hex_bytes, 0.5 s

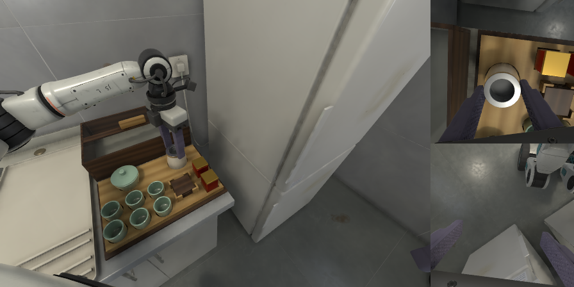R 358 273 37, 0 100 0, -97 0 24, 128. L -133 387 378, -1 100 1, 73 1 -69, 58. Base. Camera 1273, 0 69 72, 100 0 0

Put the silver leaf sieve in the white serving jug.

8008008008008008000008008008007FE80281D764800800800
